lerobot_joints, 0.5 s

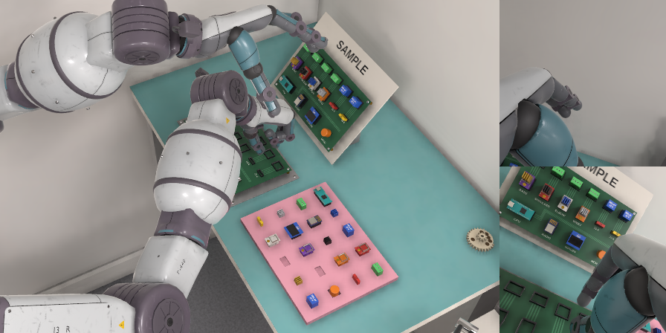R joints 46 16 -31 76 2 -80 54, 838 -192 889, 2 2 -100, 87 -49 1, 6, tips 21 39 153, 23 77 155, 9 54 93. L joints 62 -1 -50 97 15 -70 83, 709 -326 1266, 21 -72 -66, -97 -10 -21, 119, tips 21 14 152, 30 -130 154, 6 -130 154. Torso joints 569. Base. Camera 35 -747 1988, 51 38 -77, 60 -80 0
{"right_j1.pos": 45.7, "right_j2.pos": 16.1, "right_j3.pos": -31.2, "right_j4.pos": 75.8, "right_j5.pos": 2.1, "right_j6.pos": -80.0, "right_j7.pos": 54.4, "right_grip.pos": 5, "right_thumb_x.pos": 21.0, "right_thumb_y.pos": 39.3, "right_thumb_z.pos": 153.3, "right_index_x.pos": 23.5, "right_index_y.pos": 76.6, "right_index_z.pos": 155.1, "right_middle_x.pos": 8.6, "right_middle_y.pos": 54.5, "right_middle_z.pos": 92.7, "left_j1.pos": 61.6, "left_j2.pos": -1.2, "left_j3.pos": -49.6, "left_j4.pos": 97.0, "left_j5.pos": 14.9, "left_j6.pos": -70.1, "left_j7.pos": 82.6, "left_grip.pos": 100, "left_thumb_x.pos": 21.4, "left_thumb_y.pos": 13.5, "left_thumb_z.pos": 151.9, "left_index_x.pos": 29.9, "left_index_y.pos": -129.6, "left_index_z.pos": 153.6, "left_middle_x.pos": 5.8, "left_middle_y.pos": -130.1, "left_middle_z.pos": 154.5, "t1.pos": 568.6, "forward.pos": 0.0, "left.pos": 0.0, "turn_left.pos": 0.0}

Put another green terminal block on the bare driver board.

{"right_j1.pos": 40.5, "right_j2.pos": 25.0, "right_j3.pos": -27.7, "right_j4.pos": 83.3, "right_j5.pos": 7.0, "right_j6.pos": -80.0, "right_j7.pos": 51.1, "right_grip.pos": 5, "right_thumb_x.pos": 21.0, "right_thumb_y.pos": 38.8, "right_thumb_z.pos": 153.3, "right_index_x.pos": 23.1, "right_index_y.pos": 77.1, "right_index_z.pos": 155.0, "right_middle_x.pos": 8.5, "right_middle_y.pos": 54.5, "right_middle_z.pos": 92.2, "left_j1.pos": 61.7, "left_j2.pos": -1.3, "left_j3.pos": -49.6, "left_j4.pos": 97.1, "left_j5.pos": 14.8, "left_j6.pos": -70.2, "left_j7.pos": 82.6, "left_grip.pos": 100, "left_thumb_x.pos": 21.3, "left_thumb_y.pos": 13.5, "left_thumb_z.pos": 151.9, "left_index_x.pos": 30.0, "left_index_y.pos": -129.5, "left_index_z.pos": 153.6, "left_middle_x.pos": 5.8, "left_middle_y.pos": -130.1, "left_middle_z.pos": 154.5, "t1.pos": 567.9, "forward.pos": 0.1, "left.pos": 0.0, "turn_left.pos": 0.0}
